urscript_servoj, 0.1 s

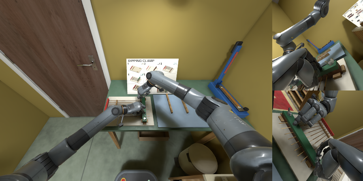R joints 58 30 -57 65 92 -66 -78, 656 -57 44, 19 -4 -98, -29 95 -10, 6, tips 15 30 108, 25 61 109, 6 44 75, -13 40 67. L joints 14 32 -40 106 84 -31 -54, 510 -51 51, 20 -58 -79, -26 75 -61, 0, tips 23 -44 81, 24 -50 125, 6 -44 75, -13 -40 67. Torso joints 712. Base. Head 0 46. Camera 153 0 649, 69 0 -73, 0 -100 0
servoj([1.0128, 0.5254, -0.9900, 1.1314, 1.5978, -1.1457, -1.3552]) # right
rq_move(240) # right
set_thumb([0.015, 0.030, 0.108]) # right
set_index([0.025, 0.061, 0.109]) # right
set_middle([0.006, 0.044, 0.075]) # right
set_ring([-0.013, 0.040, 0.067]) # right
servoj([0.2445, 0.5540, -0.6937, 1.8442, 1.4716, -0.5457, -0.9472]) # left
rq_move(255) # left
set_thumb([0.023, -0.044, 0.081]) # left
set_index([0.024, -0.050, 0.125]) # left
set_middle([0.006, -0.044, 0.075]) # left
set_ring([-0.013, -0.040, 0.067]) # left
set_torso([0.712])
set_base([0.000, 0.000, 0.0000])
set_head([0.0008, 0.7983])

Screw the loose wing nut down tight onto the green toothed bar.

servoj([0.9894, 0.5527, -1.0014, 1.1992, 1.5271, -1.0613, -1.1662]) # right
rq_move(244) # right
set_thumb([0.018, 0.032, 0.107]) # right
set_index([0.025, 0.060, 0.110]) # right
servoj([0.2470, 0.5495, -0.6959, 1.8263, 1.4799, -0.5498, -0.9604]) # left
set_thumb([0.023, -0.044, 0.080]) # left
set_index([0.024, -0.047, 0.123]) # left
set_base([0.000, 0.000, 0.0001])
